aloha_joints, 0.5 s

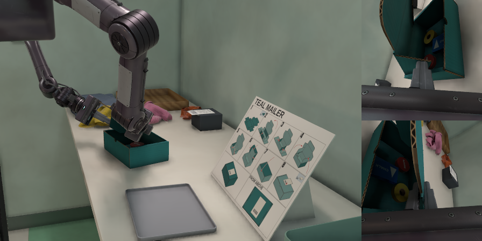R joints 42 55 -112 95 31 10 -11, 411 -105 130, 55 74 -38, 57 0 82, 7. L joints 37 53 -114 94 36 9 -13, 376 97 109, 54 -75 -39, -58 0 -82, 0. Torso joints 923. Base. Camera -248 -1268 535, 56 78 -27, 82 -58 1
[0.652, 0.928, -1.995, 1.637, 0.621, 0.163, -0.229, 0.00, 0.726, 0.965, -1.962, 1.659, 0.542, 0.170, -0.186, 0.06, 0.923, 0.000, 0.000, 0.000]

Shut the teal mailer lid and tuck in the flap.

[0.796, 1.131, -2.000, 2.016, 0.476, -0.072, -0.301, 0.00, 0.723, 0.964, -1.961, 1.655, 0.544, 0.174, -0.183, 0.00, 0.923, 0.000, 0.000, 0.000]
